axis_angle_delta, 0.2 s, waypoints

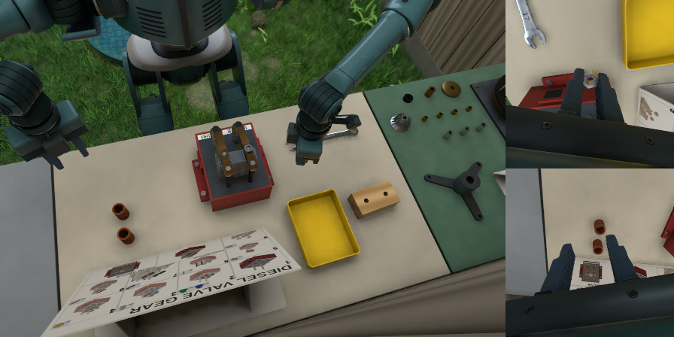R 356 -275 240, 0 -1 -100, -33 94 -1, 40. L 425 197 140, 1 0 -100, 93 -37 1, 16. Base. Camera 754 -57 881, -40 17 -90, 28 96 5

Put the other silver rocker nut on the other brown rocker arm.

right position: 0.0 0.0 0.0
left position: -0.6 -3.8 4.0; rotation: -0.01 0.04 1.00 7.8; gripper: 0.7
base: 0.0 0.0 0.0
